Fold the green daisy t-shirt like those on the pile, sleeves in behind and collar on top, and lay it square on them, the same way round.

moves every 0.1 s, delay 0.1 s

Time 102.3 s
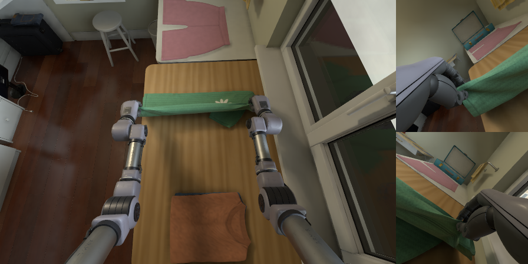C569 R569701366498591541495459591000t516545622i522559626m505558626r489552622l471552609e560644249 L424701358497591541505541409000t516456622i522440626m505442626r489447622l471447609e442646241

R501514485498500500500 L500513485497500500500
R501513485498500500500 L500513485
R501514485497500499500 L501513485498500500500
R501513486 L501513485498500500500
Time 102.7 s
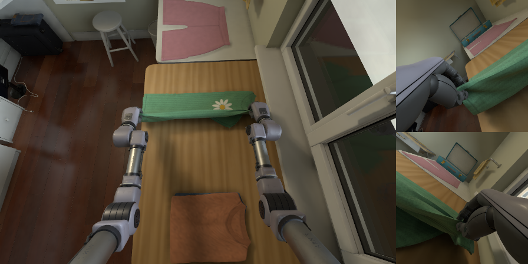C569 R570707360498592538495462592000t516545622i522559626m505558626r489552622l471552609e560646244 L424707352498592538505538408000t516456622i522440626m505442626r489447622l471447609e442648237

R500511488498500500500 L501511488498500500500
R501507491 L500508492
R501503496 L500504496499500500500
hold
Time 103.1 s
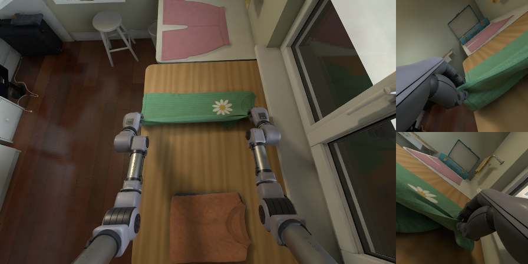C569 R570711355498593536495464593000t516545622i522559626m505558626r489552622l471552609e561648240 L424711347498593536505536407000t516456622i522440626m505442626r489447622l471447609e442649233

hold
hold
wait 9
R500502497 L500501497
R500503494499500500500 L500503494
